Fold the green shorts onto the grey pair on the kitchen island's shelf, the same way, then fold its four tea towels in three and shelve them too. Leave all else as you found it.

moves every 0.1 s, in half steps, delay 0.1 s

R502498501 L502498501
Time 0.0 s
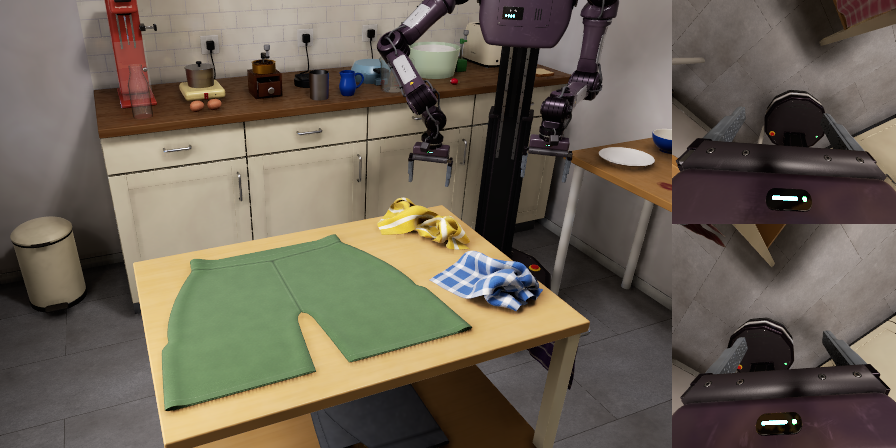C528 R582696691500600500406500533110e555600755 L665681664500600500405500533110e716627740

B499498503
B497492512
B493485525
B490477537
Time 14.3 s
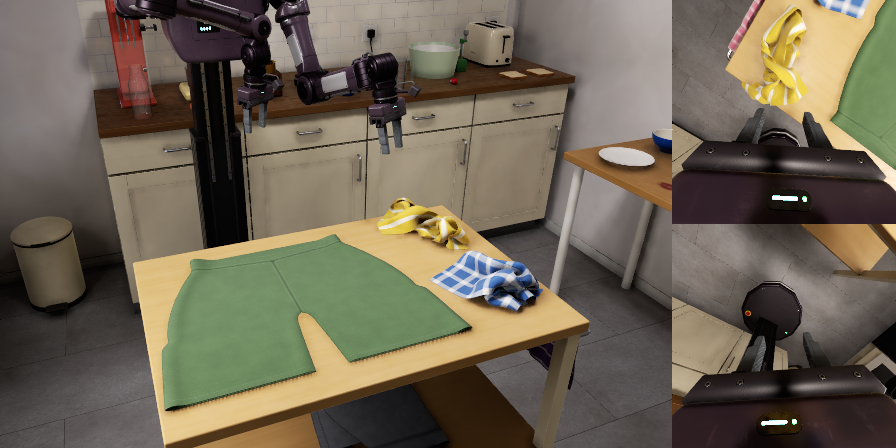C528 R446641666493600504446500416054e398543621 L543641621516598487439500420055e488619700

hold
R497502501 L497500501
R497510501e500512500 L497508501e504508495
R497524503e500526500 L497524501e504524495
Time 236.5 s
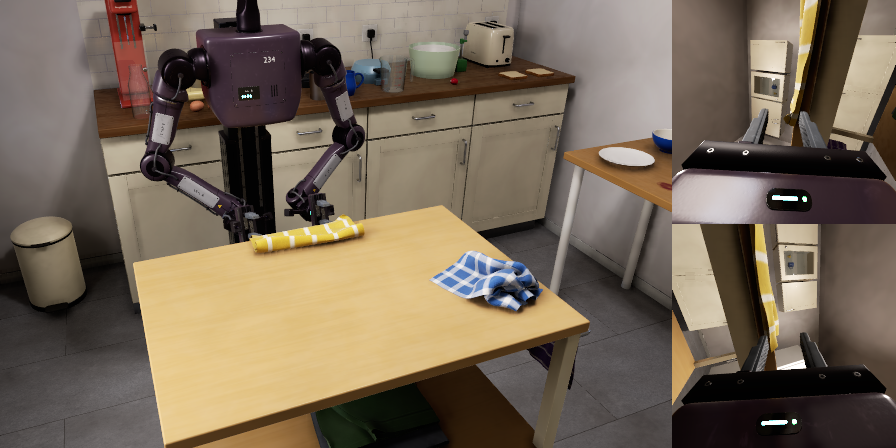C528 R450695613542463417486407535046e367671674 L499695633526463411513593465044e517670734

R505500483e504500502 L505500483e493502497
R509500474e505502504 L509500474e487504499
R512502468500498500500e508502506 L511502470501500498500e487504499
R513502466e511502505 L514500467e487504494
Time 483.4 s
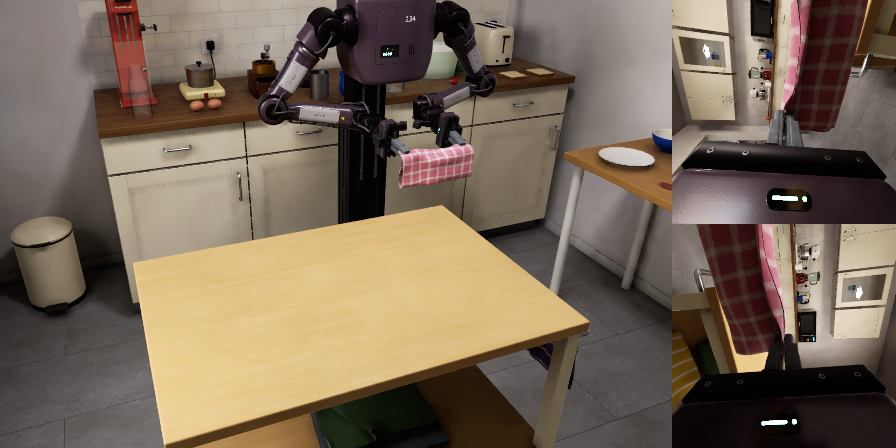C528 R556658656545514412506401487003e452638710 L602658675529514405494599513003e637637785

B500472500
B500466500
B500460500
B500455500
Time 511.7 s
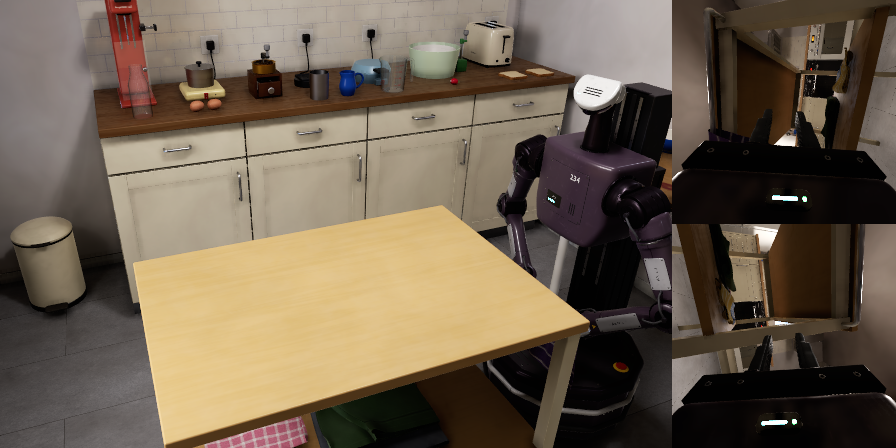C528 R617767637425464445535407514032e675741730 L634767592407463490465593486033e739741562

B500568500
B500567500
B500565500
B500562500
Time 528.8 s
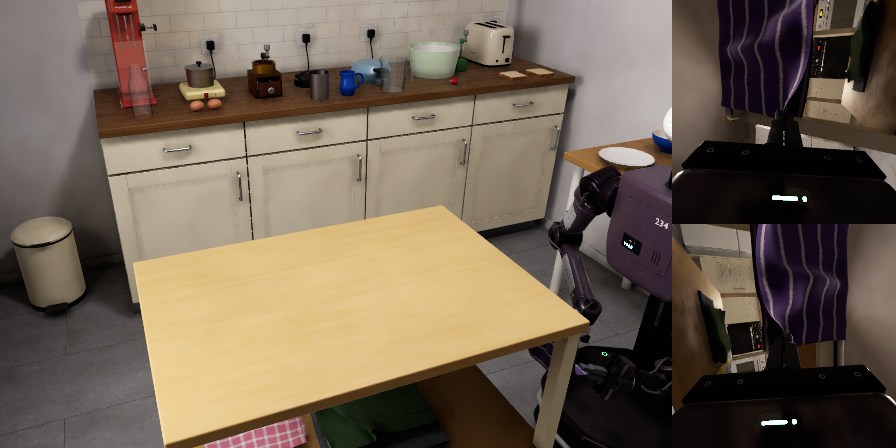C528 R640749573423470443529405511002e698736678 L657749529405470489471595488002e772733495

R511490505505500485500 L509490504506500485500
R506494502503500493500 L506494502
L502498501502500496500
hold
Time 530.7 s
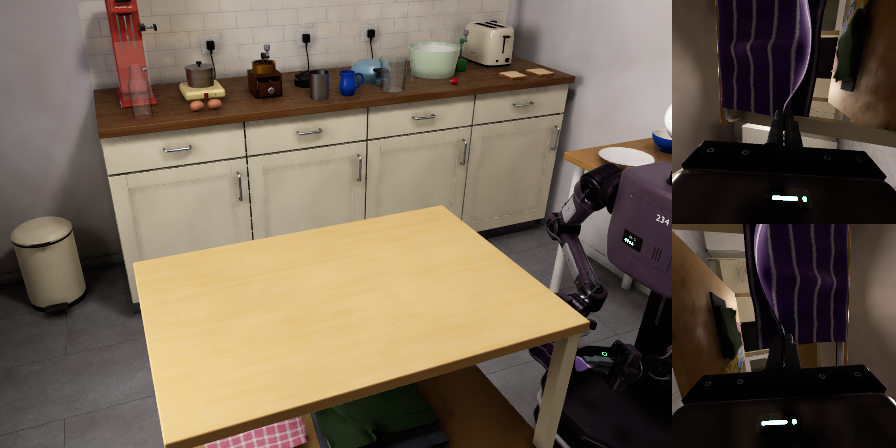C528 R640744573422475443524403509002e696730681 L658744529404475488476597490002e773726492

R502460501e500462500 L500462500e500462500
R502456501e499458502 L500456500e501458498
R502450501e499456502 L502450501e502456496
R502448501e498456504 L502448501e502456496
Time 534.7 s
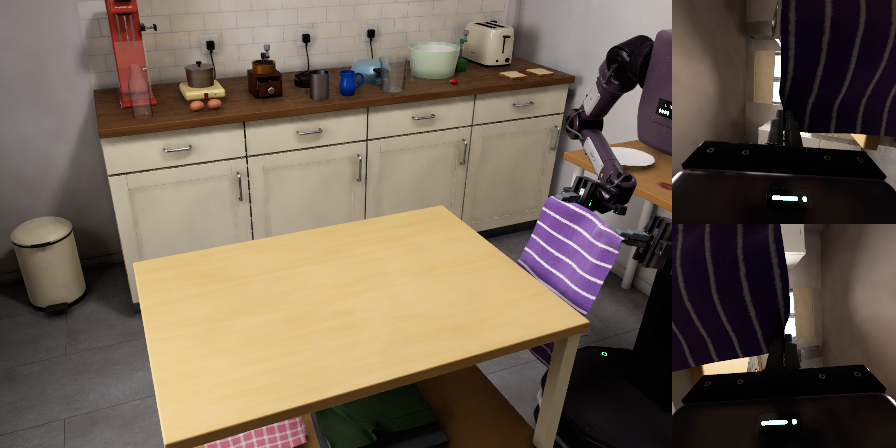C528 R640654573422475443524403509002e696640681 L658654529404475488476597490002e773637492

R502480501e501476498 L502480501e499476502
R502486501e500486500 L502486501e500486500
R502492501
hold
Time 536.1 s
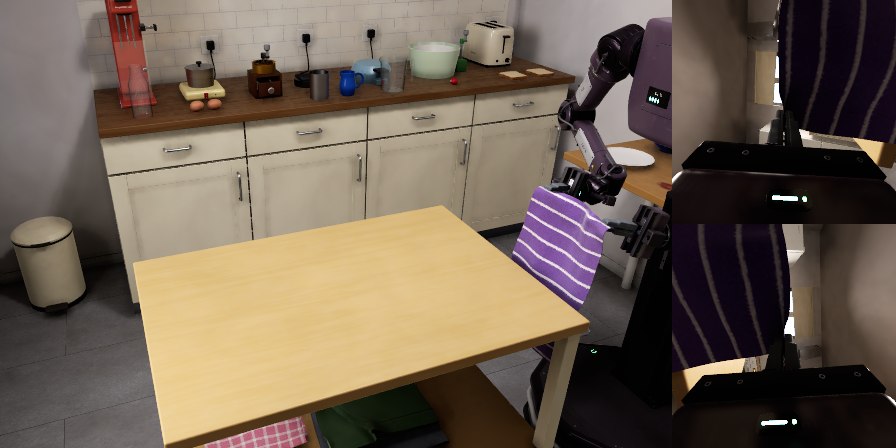C528 R628650579422475443524403509002e681636688 L645651535404475488476597490002e757633500

B537462500
B532468500
B524476500
B513486500
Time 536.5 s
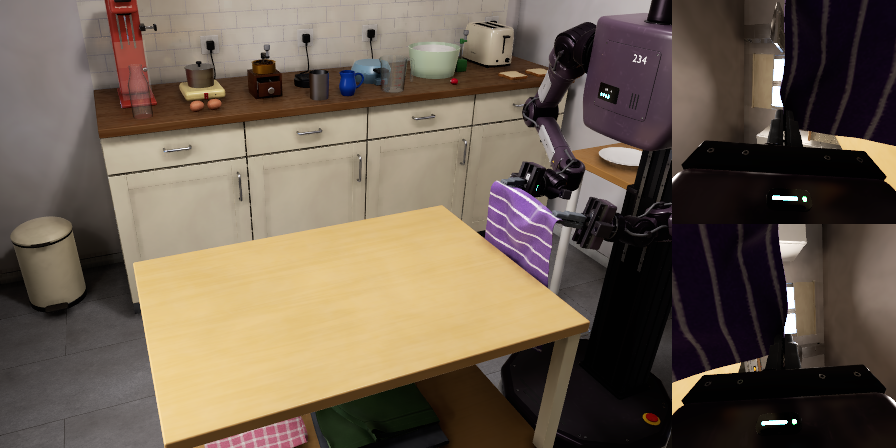C528 R605651589422475443524403509002e662637697 L622651545404475488477597490002e738633508

hold
hold
hold
hold
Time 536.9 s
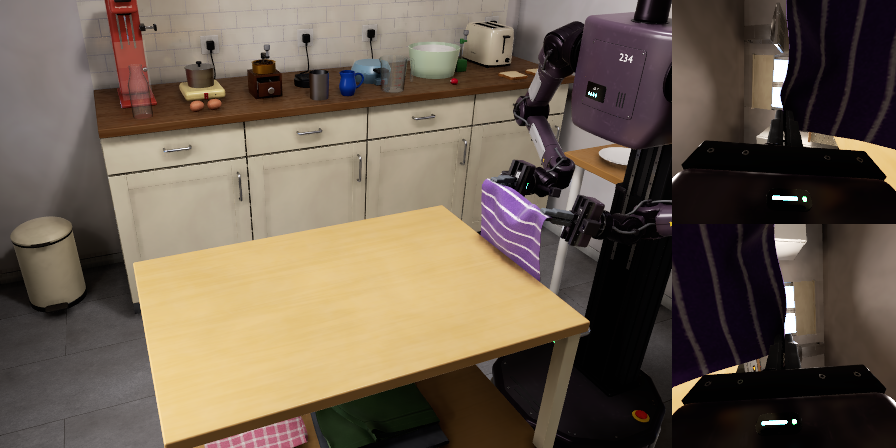C528 R606650589422475443524403509002e661637697 L623651545404475488476597490002e737633508

hold
hold
hold
hold
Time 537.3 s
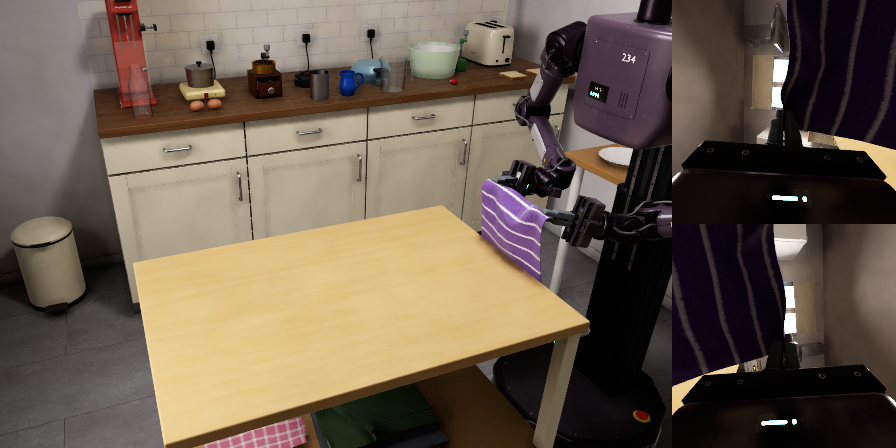C528 R604651589422475443524403509002e661637697 L621651546404475488476597490002e737633508

hold
hold
hold
hold
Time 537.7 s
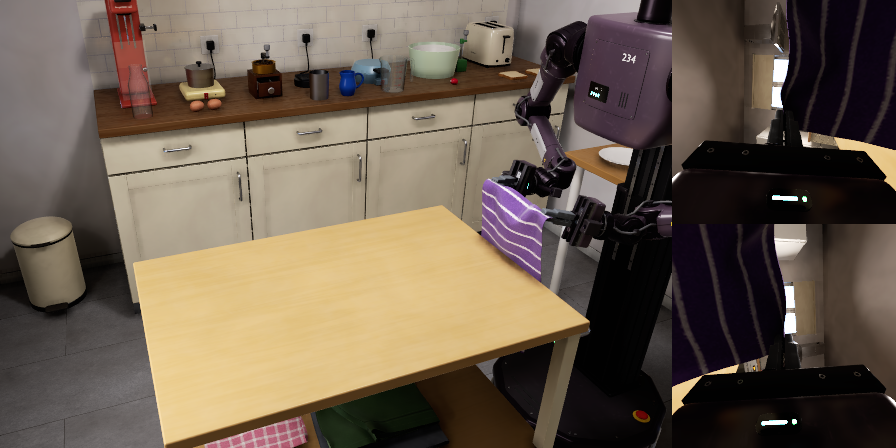C528 R604651589422475443524403509002e661637697 L622651545404475488476597490002e737633508

hold
Re473502497
Re452502494
Re451500492
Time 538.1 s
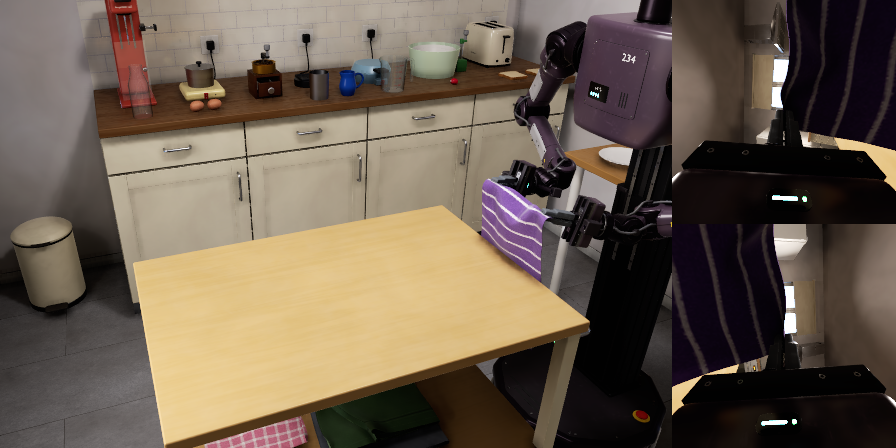C528 R605650589422475443524403509002e655637697 L622651545404475488476597490002e737633508

Re455500489
Re454500486
R498498499501500498500e459498489 L498498499501500498500
R491496496503500493500e475494498 L491496496503500493500
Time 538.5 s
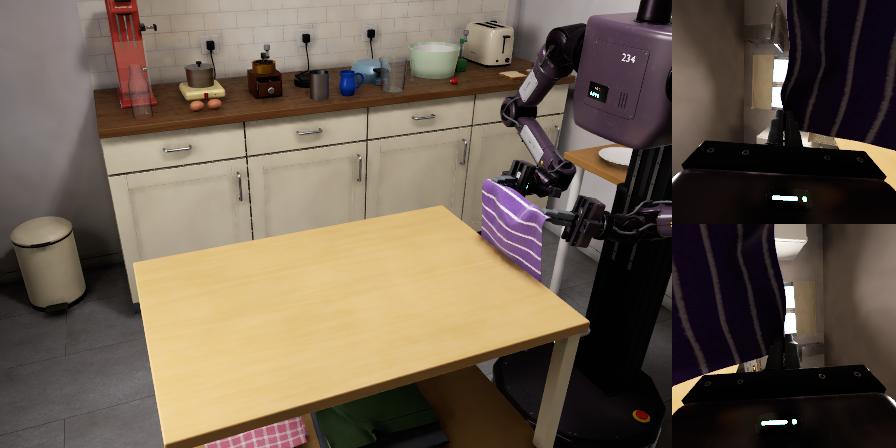C528 R604651589422475443524403509002e646636694 L621651545404475488477597490002e737633508

R483494493505500485500e484490506 L483494493506500485500
R474492491508500477500 L474492491510500476500
R466490487512500472500 L466490487510500472500
R465490485513500471500 L466488487511500470500
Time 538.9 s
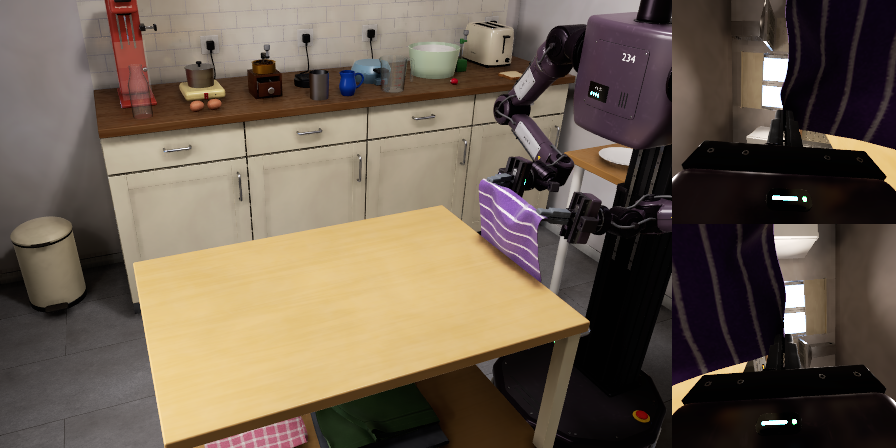C528 R598649587419492442508400503002e642634696 L615649543401492487493600497002e736631505

R467490486511500470500 L468490488511500470500
R470490489511500470500 L468490488511500470500
R470490489513500471500 L470488489513500471500
R472490488513500471500 L472488490513500471500
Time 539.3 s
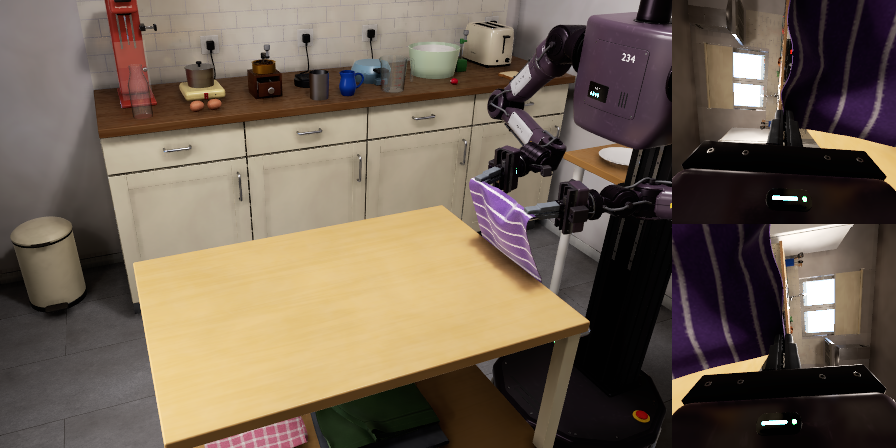C528 R591648584419513442487401495002e637631697 L608648541402513487513599505002e732629501

R476490490511500470500 L475490491513502471500
R477490492511500470500 L478492490513502471500
R482492492511498470500 L481492494513502471500
R488492493510498472500 L486492496513502471500
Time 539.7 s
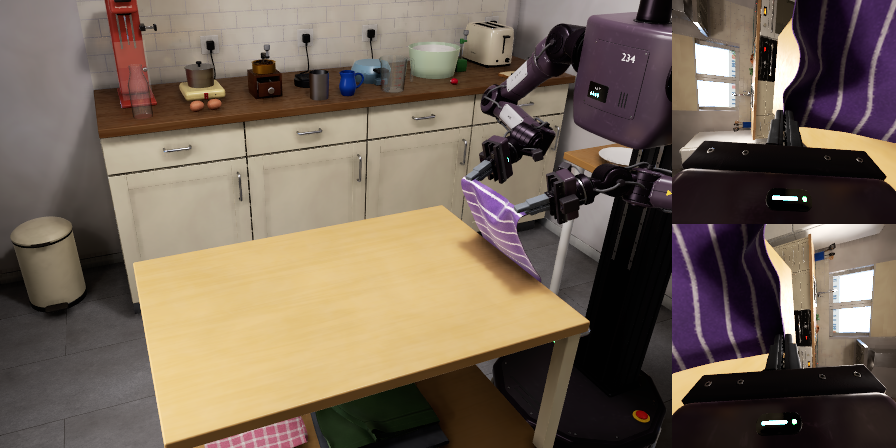C528 R586646582425536444465407487002e630628697 L603646538407536490534593514002e726627495

R491492496509498474500 L490492498511502474500
R495492496507498479500 L494494499507502479500
R498494499505498483500e499494506 L497494501505502483500
R502496494505498485500 L497494503506502485500
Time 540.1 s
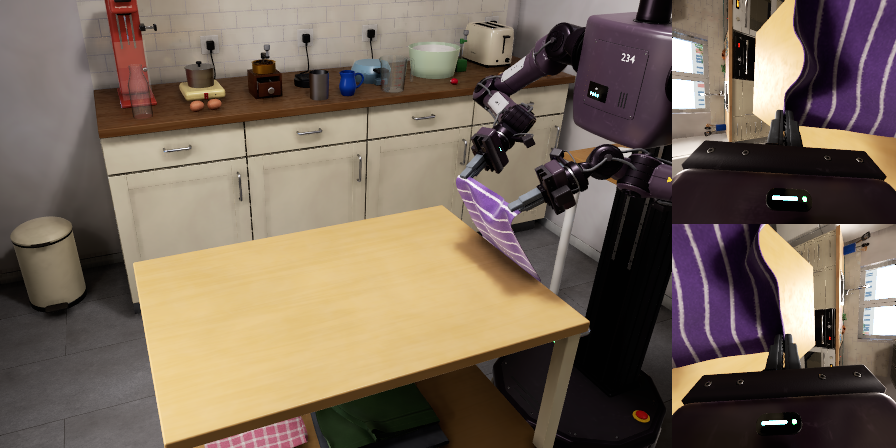C528 R583644580435553446448417480002e627623699 L600644537416553494551583520002e722625492

R500498500506498487500e526544470 L499498502506500485500e475538528
R499496497506498487500 L500500500506500485500e461542533
R498498499506498487500e542578423 L500498500506502485500
R497500501506500485500e537576400 L500500500506502485500e438544538
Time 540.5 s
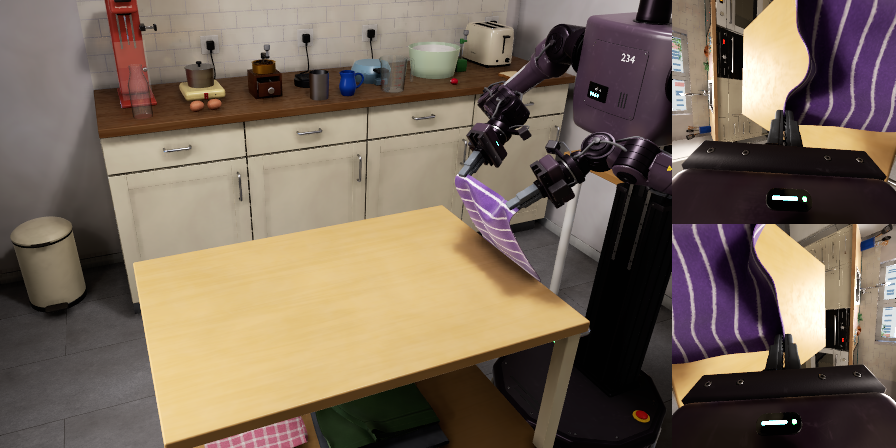C528 R582643580440560448442422477002e634636689 L599643537420560497558578523002e714634499

R497500501506500485500e528570377 L500502500506500485500
R501492492503496488500e498546379 L497498501506502487500e424514515
R511478470499490493500e413478455 L496492509505504489500e426478470
R510484476501492494500e345400540 L496494509505504489500e436438431
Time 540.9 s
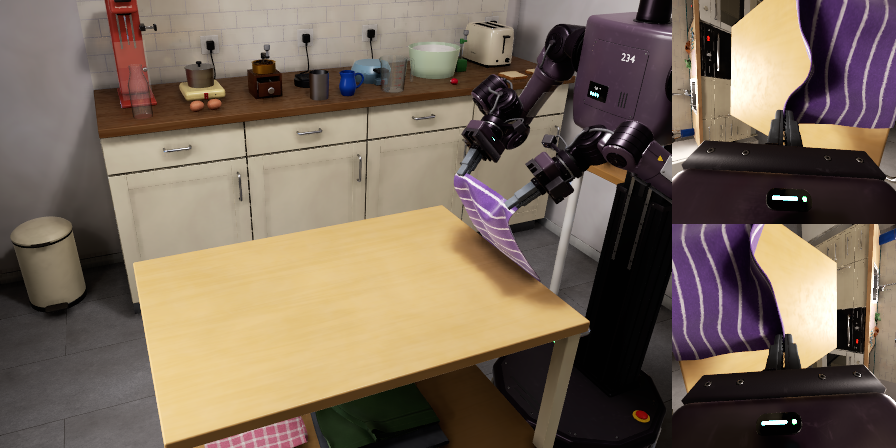C528 R582641578446566447435428475002e630642670 L598642537426567501565571526002e700636499

R493510521510502487500e350360574 L500500496503500488500e453420423
R487516534511506485500e401380551 L503498493503498488500e463432445
R495502517506504485500e441416520 L503494499505500489500e467448466
R500492504506500487500e453432503 L502492501505500489500e465452474
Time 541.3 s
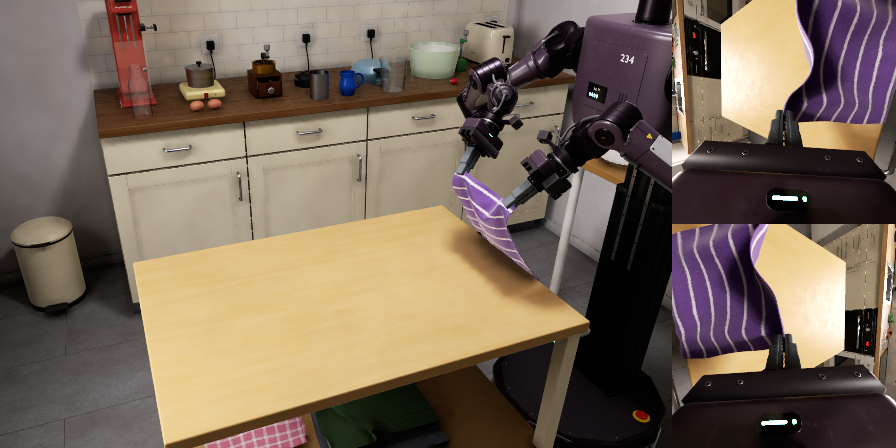C528 R580641579451573451430434473002e607618681 L597641536432573502570565528002e691621487

R492480499506498487500e449422493 L493478495506500485500e452428466
R483466495507500483500e445408487 L483464493507502483500e442404462
R476456494508500482500e451402483 L478456490506502481500e446394468
R475446493508500482500e460398482 L476446490506500481500e450390478
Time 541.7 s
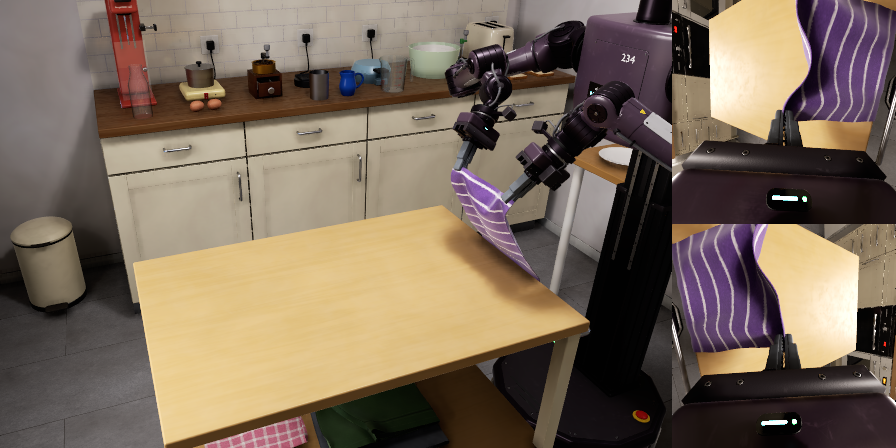C528 R577635578461581455422446469002e596599678 L594635535442581507578554530002e681602479

R473436492508500482500e469398480 L474434489508500482500e455390487
R472428490506500481500e476398474 L472426488508500482500e459392499
R471426487506500481500e486400472 L468424488508500482500e460398507
R465426485506500487500e492406473 L464424488503500488500e468404514
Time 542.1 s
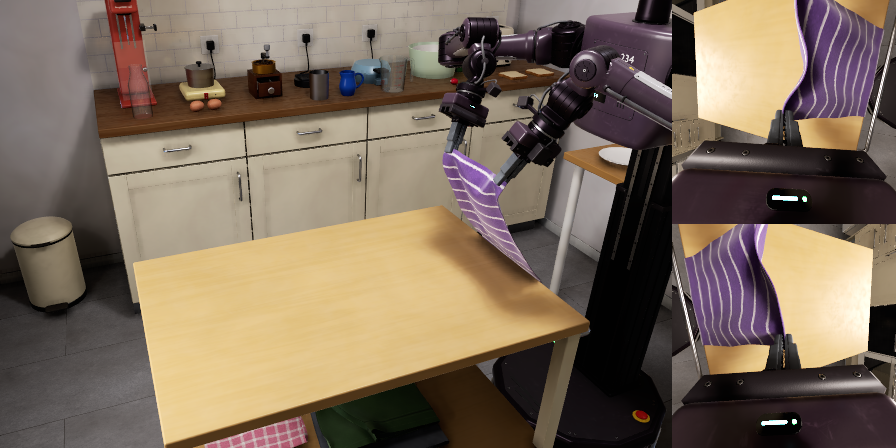C528 R571622576472587459416458467002e590577674 L588622532452587511584542533002e672578478

R461426485503500497500e500412474 L460426487e478410516
R459426484e506416476 L459426484497498501500e484416521
R459426484500500504500e511418474 L459426484497498503500e487420525
R457428483501502507500e516420472 L457428483496500505500e487422529
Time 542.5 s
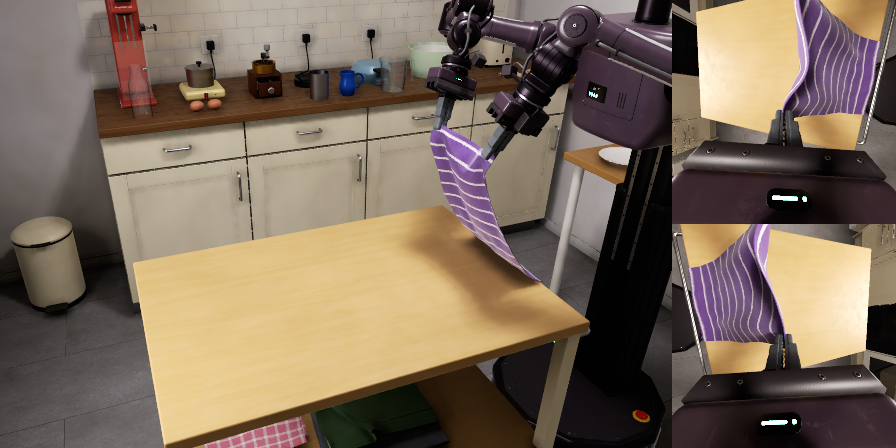C528 R561606572475589462414461466002e592557669 L579606529455589510585539534002e669559483

R455432483501502507500e521422468 L454430484496500505500e487424536
R450436480499502506500e520432463 L450436480496498505500e484432541
R443442480498500506500e519444460 L444444478496498505500e482442542
R449458482498500506500e516460463 L450458480498500506500e481456538
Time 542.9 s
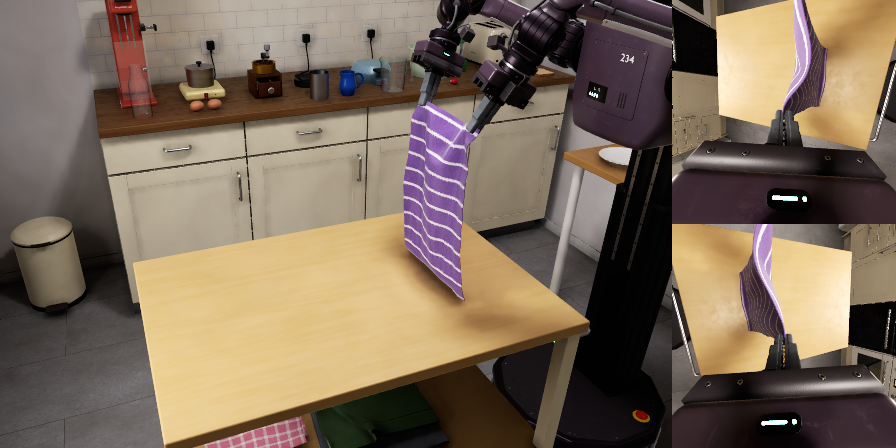C528 R550592568470588462416457467002e597542662 L568592524453588507584543533002e666543491

R461474485498500506500e507478468 L461472485498500506500e485472529
R482486492 L482486492e490486518
R496494498 L496494498
hold
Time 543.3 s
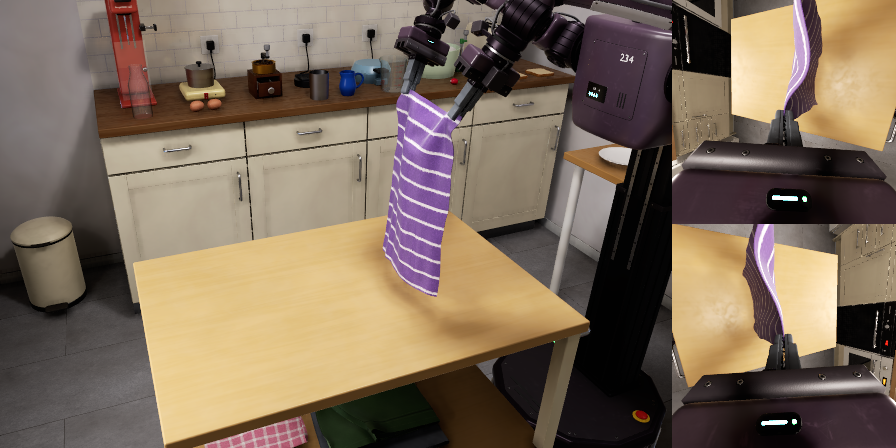C528 R543587565468587461417455467002e598539658 L560587521450587506583545533002e665539494

hold
hold
hold
R504500502 L503500503
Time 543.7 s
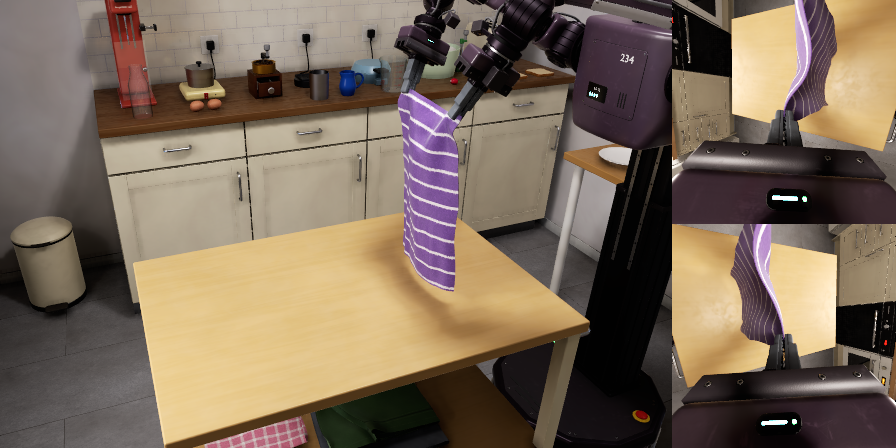C528 R543587565468586461417455467002e598539658 L560587521450586506583545533002e665539494

R506500502 L505500504
hold
hold
hold
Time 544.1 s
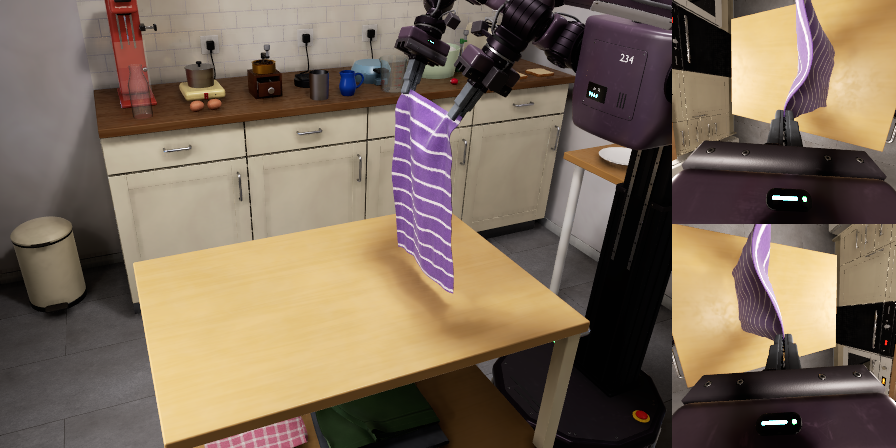C528 R543587565468586461417455467002e598539658 L560587522450587506583545533002e665539494

hold
hold
hold
hold
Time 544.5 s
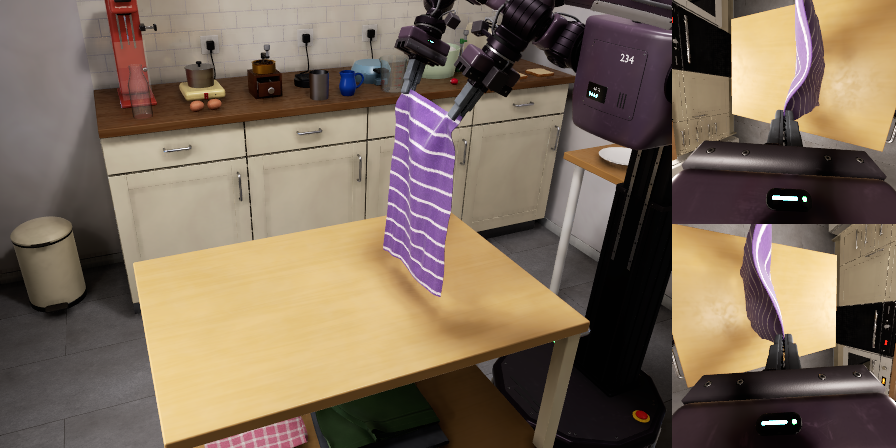C528 R543587565468586461417455467002e598539658 L560587522450587506583545533002e665539494

hold
hold
hold
hold
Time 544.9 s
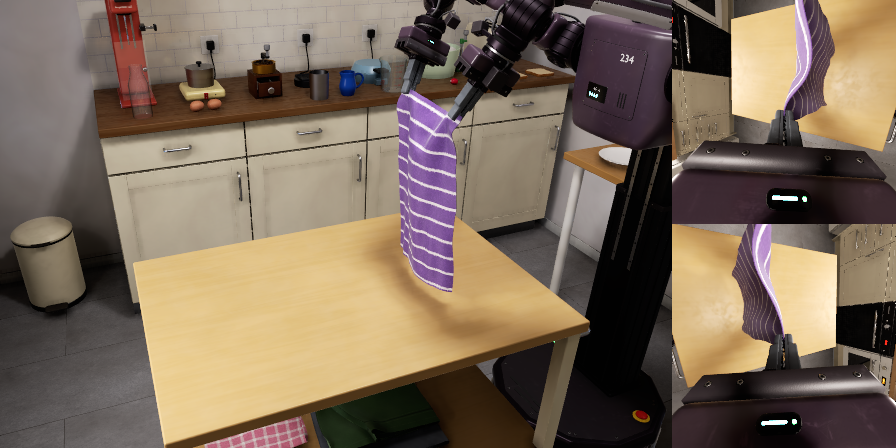C528 R543587565468586461417455467002e598539658 L560587522450587506583545533002e665539494

hold
hold
hold
hold
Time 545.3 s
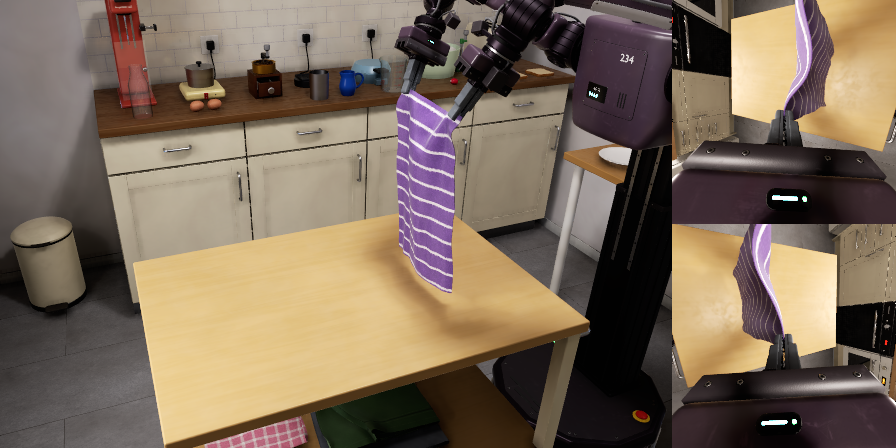C528 R543587565468586461417455467002e598539658 L560587522450587506583545533002e665539494

hold
hold
hold
hold
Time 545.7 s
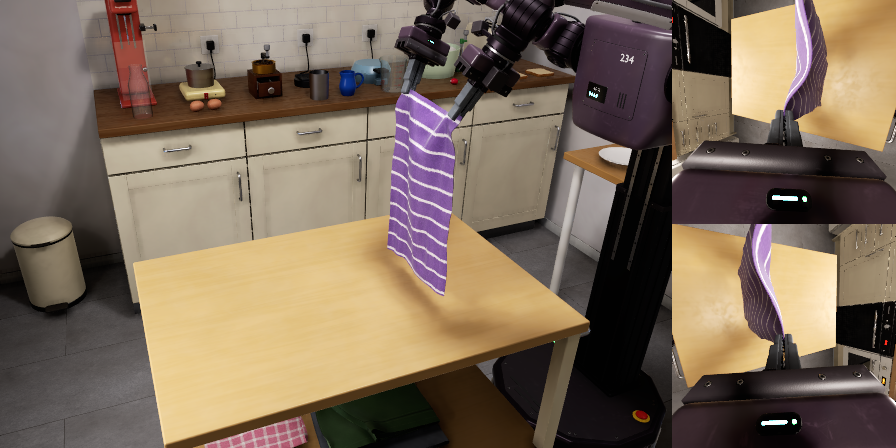C528 R543587565468586461417455467002e598539658 L560587522450587506583545533002e665539494

hold
hold
hold
hold
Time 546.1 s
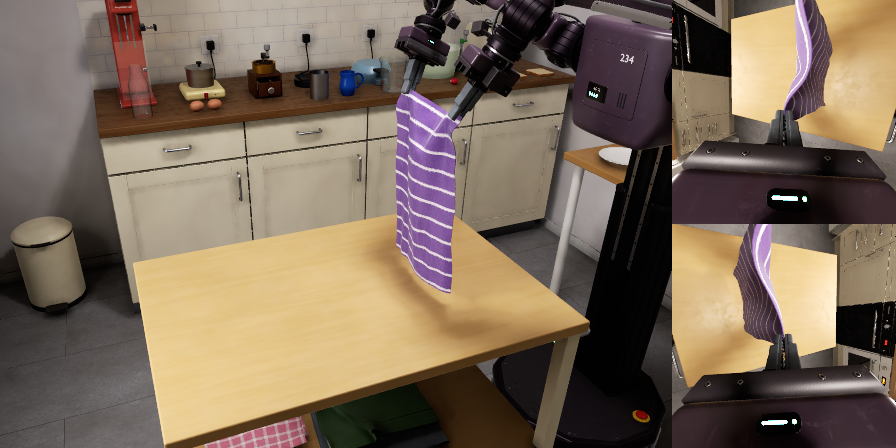C528 R543587565468586461417455467002e598539658 L560587522450587506583545533002e665539494

hold
hold
hold
hold
